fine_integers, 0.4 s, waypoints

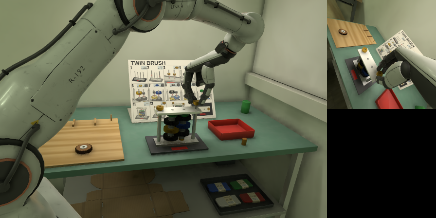R 703 75 185, 1 0 -100, -2 100 0, 18, tips 21 47 176, 34 87 178, 9 87 178, -15 61 79, -31 60 72. Base. Camera 8 -399 459, 69 63 -36, 69 -72 5
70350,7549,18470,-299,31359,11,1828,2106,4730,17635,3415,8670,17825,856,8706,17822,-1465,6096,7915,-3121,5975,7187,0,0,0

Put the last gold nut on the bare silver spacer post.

70414,7524,17624,-301,31364,11,359,2121,5731,17319,3266,8212,17615,841,8236,17660,-1501,6143,7861,-3031,5897,7272,-12,4,3
